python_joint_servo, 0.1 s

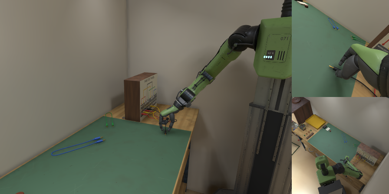R joints -29 43 116 -58 79, 354 -383 27, 15 8 -99, 71 -70 5, 10, tips 15 29 124, 15 64 126, 6 43 74, -10 40 66. Torso joints 770. Base. Camera 1001 255 478, -59 -75 -28, -79 62 1
arm.servo_j([-0.514, 0.748, 2.020, -1.013, 1.376])
arm.gripper.move(0.010)
arm.move_thumb(0.015, 0.029, 0.124)
arm.move_index(0.015, 0.064, 0.126)
arm.move_middle(0.006, 0.043, 0.074)
arm.move_ring(-0.010, 0.040, 0.066)
torso.move(0.770)
base.move(0.000, 0.000, 0.000)

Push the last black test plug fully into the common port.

arm.servo_j([-0.495, 0.707, 1.981, -0.996, 1.344])
arm.gripper.move(0.009)
